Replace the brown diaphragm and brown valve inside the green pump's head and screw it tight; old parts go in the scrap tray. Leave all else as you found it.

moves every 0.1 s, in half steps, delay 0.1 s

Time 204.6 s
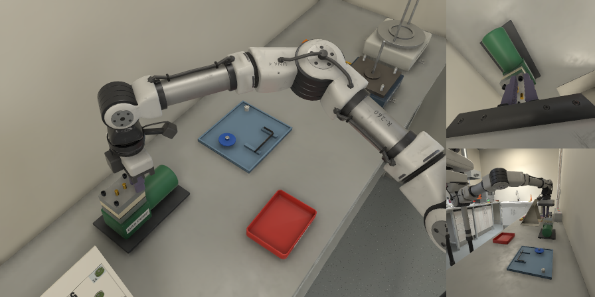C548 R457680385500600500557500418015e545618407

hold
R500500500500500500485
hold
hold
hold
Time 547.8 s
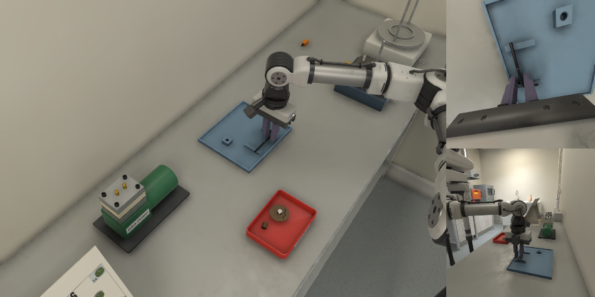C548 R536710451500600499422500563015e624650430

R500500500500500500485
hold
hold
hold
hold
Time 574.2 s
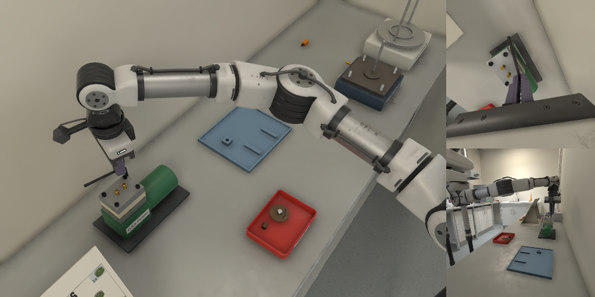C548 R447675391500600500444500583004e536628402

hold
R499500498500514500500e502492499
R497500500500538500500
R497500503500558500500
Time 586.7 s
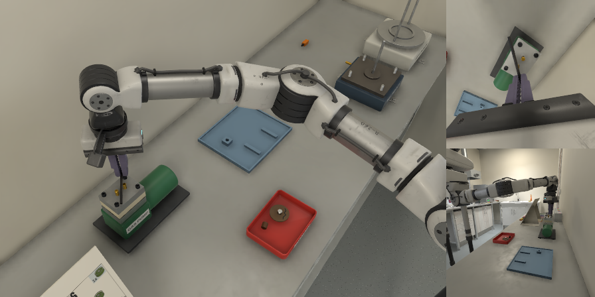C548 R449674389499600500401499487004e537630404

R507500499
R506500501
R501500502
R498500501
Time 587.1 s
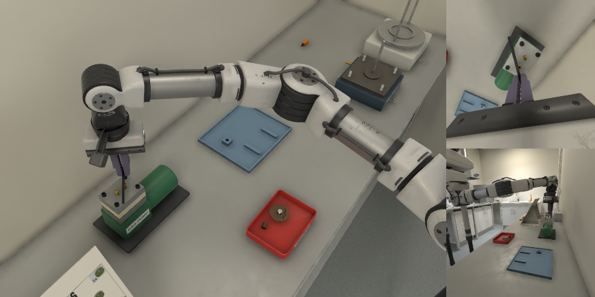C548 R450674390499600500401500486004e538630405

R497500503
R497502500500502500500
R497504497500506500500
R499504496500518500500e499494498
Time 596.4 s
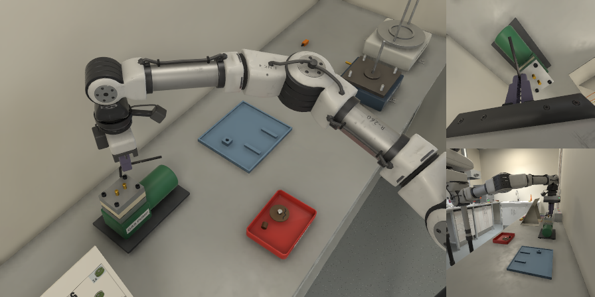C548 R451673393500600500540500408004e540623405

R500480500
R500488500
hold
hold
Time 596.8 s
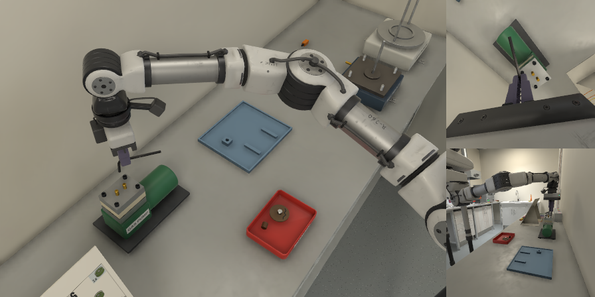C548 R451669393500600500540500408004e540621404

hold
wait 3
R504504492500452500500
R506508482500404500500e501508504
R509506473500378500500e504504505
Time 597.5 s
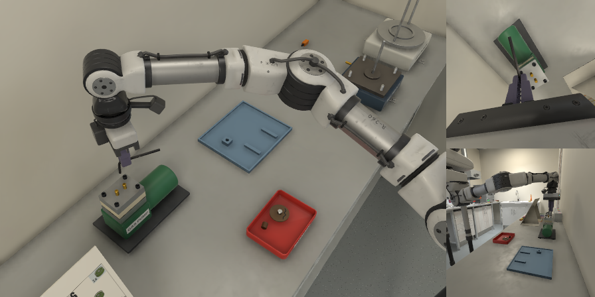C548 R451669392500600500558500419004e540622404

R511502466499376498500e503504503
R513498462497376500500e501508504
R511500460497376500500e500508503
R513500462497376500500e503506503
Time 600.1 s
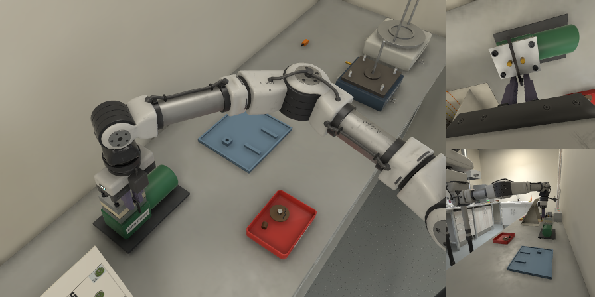C548 R456683376500600500562500579014e540631407

hold
R502498499
R504498499
R504496499
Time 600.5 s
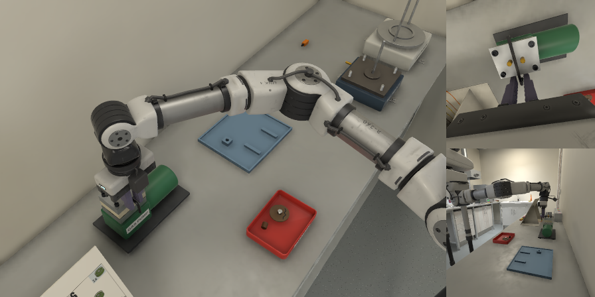C548 R456683376500600499562500579014e540631407

hold
hold
hold
R500500500500500500486
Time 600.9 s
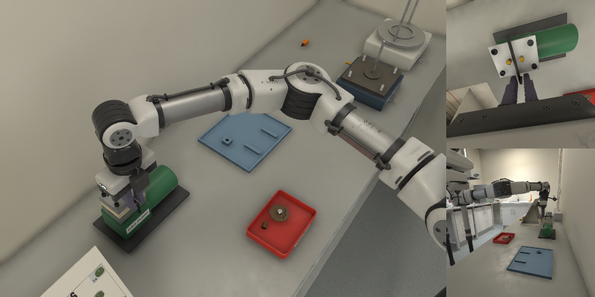C548 R457682376500600499562500579014e541631408

hold
hold
hold
hold
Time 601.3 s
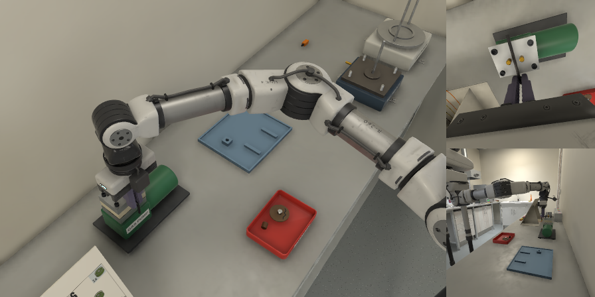C548 R457682376500600499562500579005e541631408

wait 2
R500496500
R500488500
R500474500
R500462500
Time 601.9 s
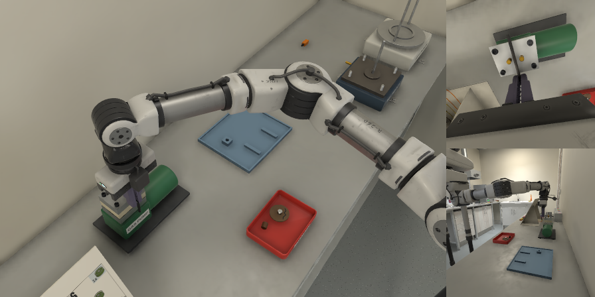C548 R457681376500600499562501579004e541631408

R500456500
R500456500
R500470500
R500486500
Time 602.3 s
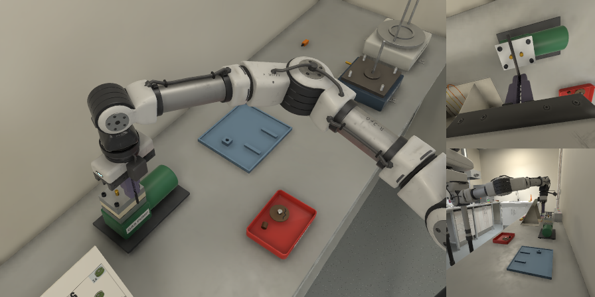C548 R457672376500600499562500579004e541627407

hold
hold
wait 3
R498494504500458500500e502492499
R495488507500416500500
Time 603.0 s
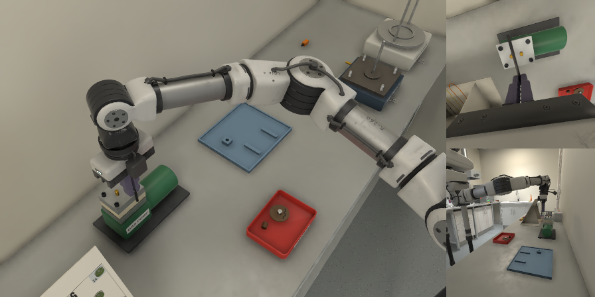C548 R457672376500600499562500579004e541627407

R491488515500394500500
R488494520500394500500e492502493
R485498523500394500500e495498494
R483498524500394500500e491504492
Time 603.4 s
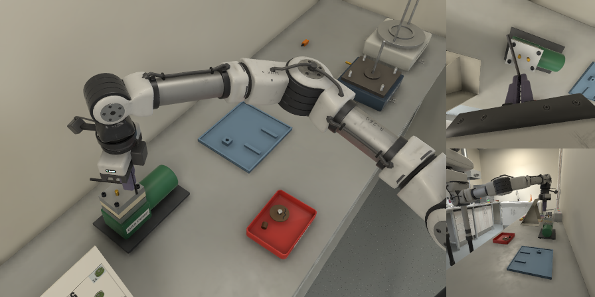C548 R455670378500600500503500600004e540627406

R485498523500394500500e492506493
R486498524500392500500e492504493
R486496524500392500500e495502494
R485496523500392500500e490500490
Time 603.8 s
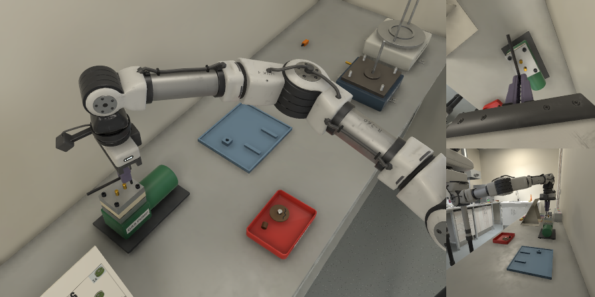C548 R452669383500600501435500576004e538627404

R485498523499392498500e491498489
R485498523499400498500
R490498516498434501500
hold
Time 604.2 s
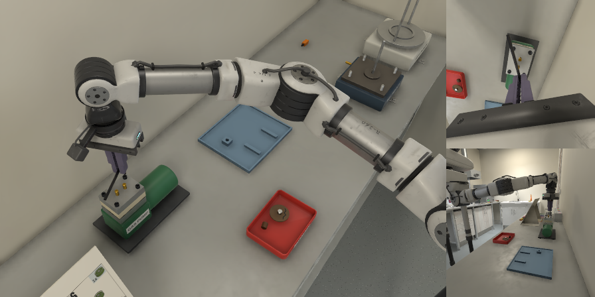C548 R449669388501600500401501513004e536627402

hold
R502500499500500500500
R500500500
hold
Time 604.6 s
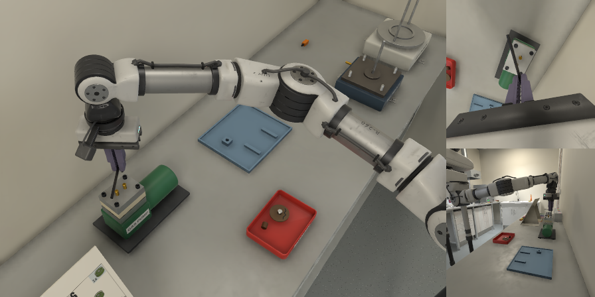C548 R448669388500600500400500500004e536628402

hold
hold
R503506500500474500500
R507514502500452500500
R507520502499446498500
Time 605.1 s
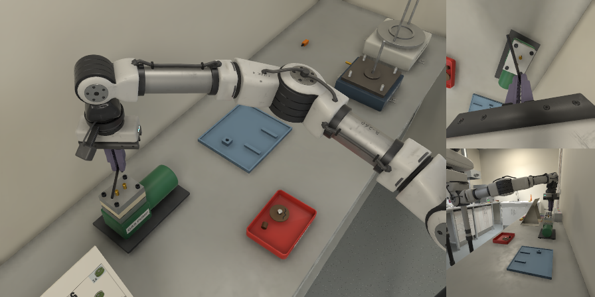C548 R448669388500600500400500495004e536628402

R504520502499456498500e508506507
R501516502500474500500e504504505
R501512502e504502505
R500508503
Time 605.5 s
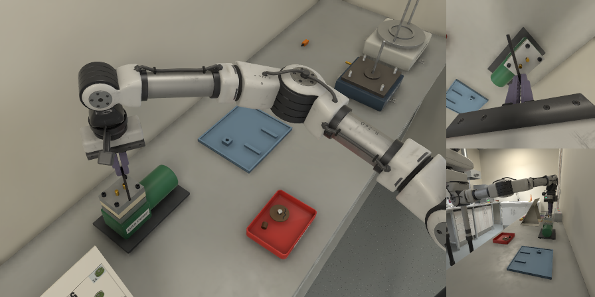C548 R449673389500600500406500465004e537630404

R498506504500500500500
R496504501
hold
R496504498
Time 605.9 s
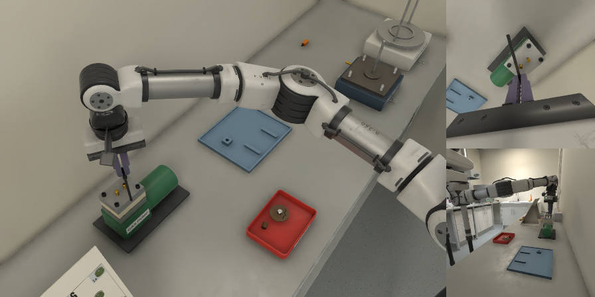C548 R450674389500600500407500464004e537630404

R496504495
R499504496
R502504496
R503504497
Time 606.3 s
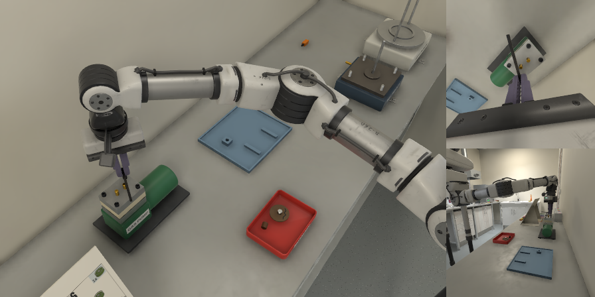C548 R450674389500600501406501465004e537630404

R503504500
R501504502
R500504503
R498504504
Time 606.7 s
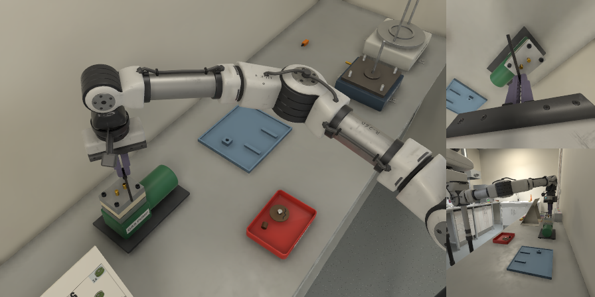C548 R450674389499600501407500464004e538630405

R497504503
R496506501500502500500
R497508500500506500500
R496508498501518502500
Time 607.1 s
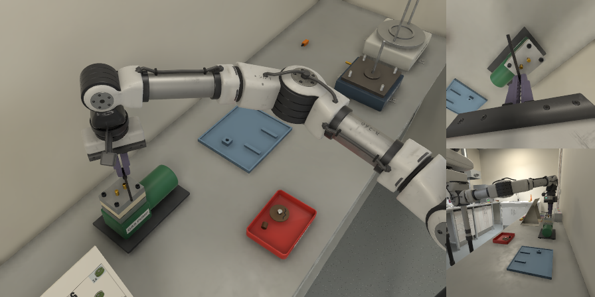C548 R450674389500600500407500464004e537630404

R496508498501528502500
R494508499500534500500
R494508499500536500500
R494508499500538500500
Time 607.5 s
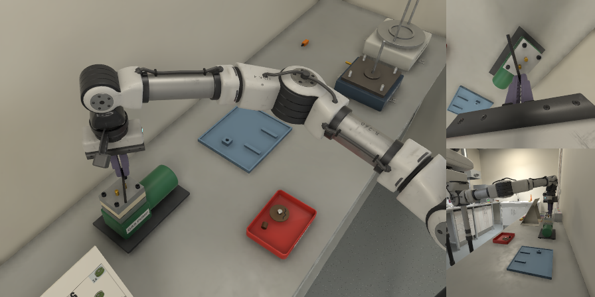C548 R449674389500600501402500480004e537631404

R494508499500540500500e497500497
R496508501498544501500e497500500
R496508501498542501500e497498500
R496508501500528500500
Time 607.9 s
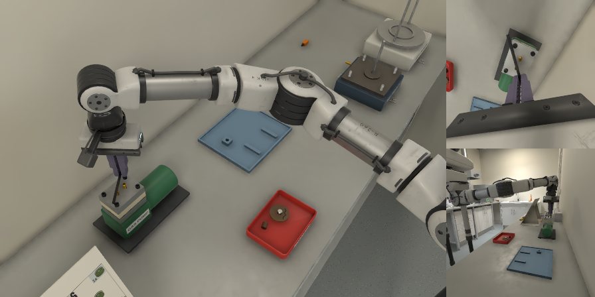C548 R449674389500600501400500507004e536630403

R497508500500512500500
hold
hold
R496502501500550500500
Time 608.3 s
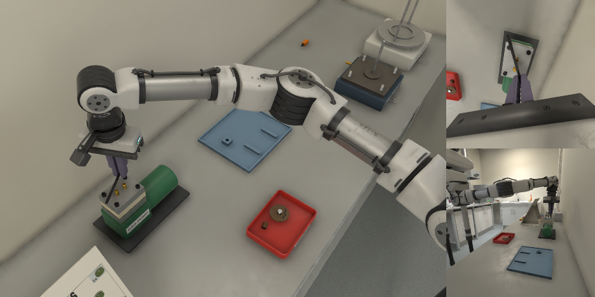C548 R448674389500600500402500519004e536630403

R493502503501594502500
R491502505501606502500e492498493
R494502505500586500500e499494496
R495502504500552500500
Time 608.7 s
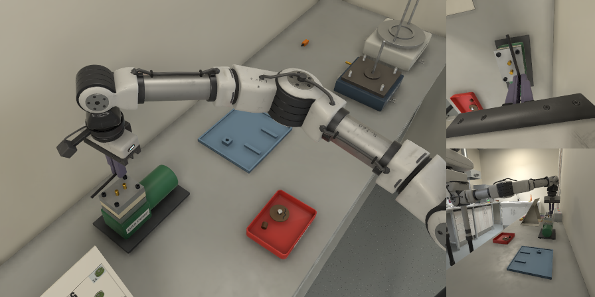C548 R447674389500600500421500561004e536631402

R498502501
hold
hold
R498502501500512500500
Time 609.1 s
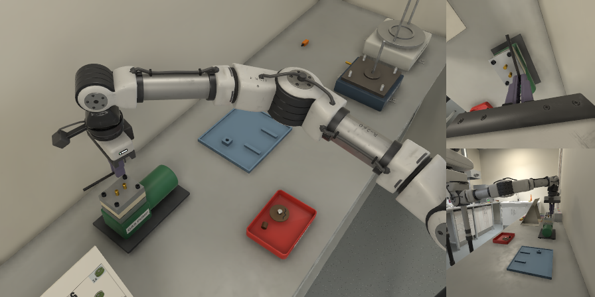C548 R447674390500600500436500577004e536630402

R498502501500526500500
R498502504502546499500
R497502505502560499500
R498502504500546500500
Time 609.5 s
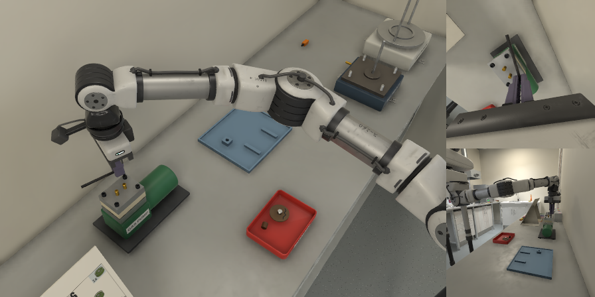C548 R447674390500600500449499586004e535630402

R498502501500522500500
hold
hold
R498502501500512500500
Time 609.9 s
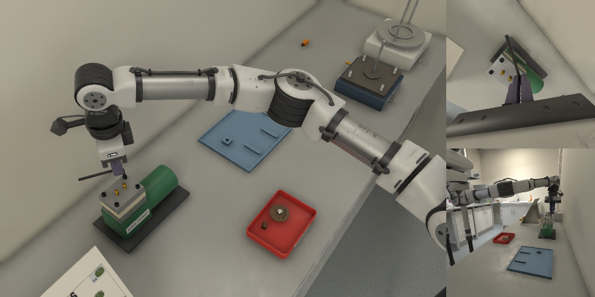C548 R446674391500600501467499594004e535630402

R500502503500526500500e500494500
R498502504500548500500
R499502506500560500500
R500502503500546500500
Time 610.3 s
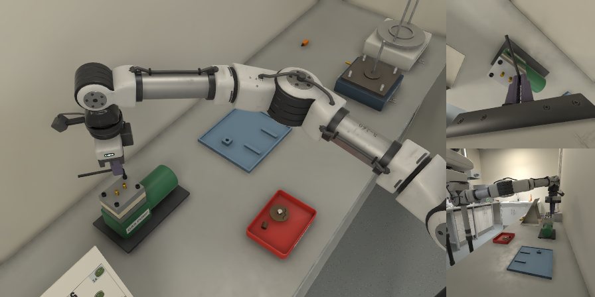C548 R446674391500600501481499598004e535630402

R500502503
R500502500499508498500
hold
R500502500
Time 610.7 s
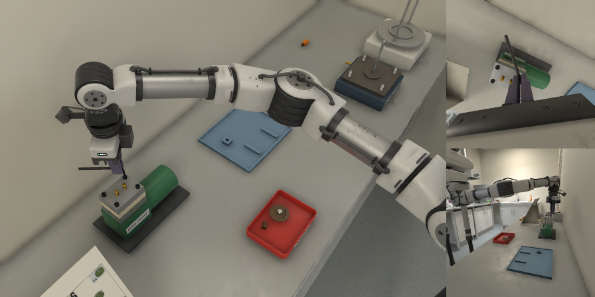C548 R446674391500600500500500600004e535630402

R500502500500510500500
R501502502500518500500
R500502503500536500500
R501502504500558500500e497494500
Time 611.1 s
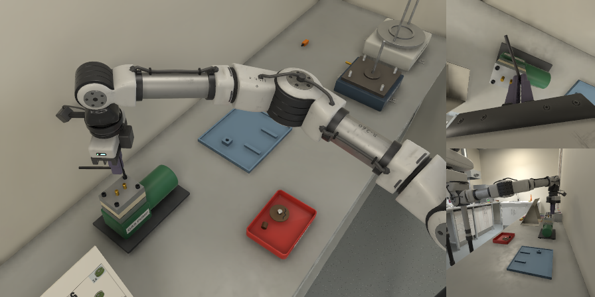C548 R446674392499600501504499600004e535630402

R501502504500558500500
R503502503500536500500
R501502502499516498500
hold
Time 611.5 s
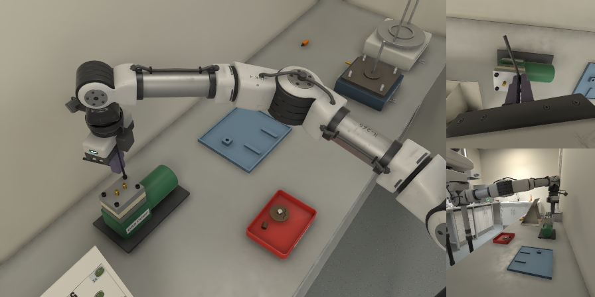C548 R446674392499600501533499594005e536629402

hold
R501502502500526500500
R503502503500544500500
R503502503499538498500
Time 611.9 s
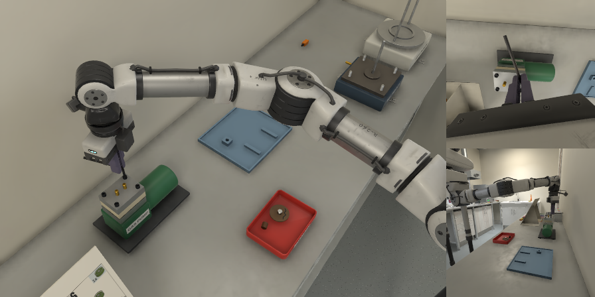C548 R446674392499600501538499592005e536629402

R501502502499520498500
hold
hold
R503502503499528498500
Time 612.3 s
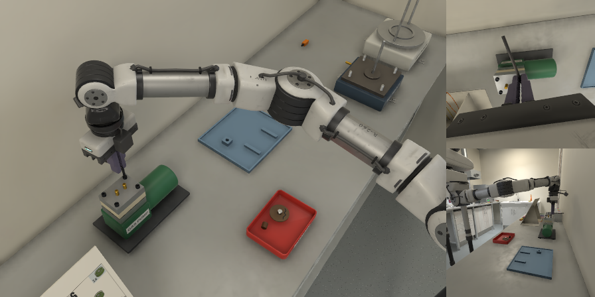C548 R447674393500600501551499586005e536630402

R503502503500546500500e501494502
R503502503498540501500
hold
hold
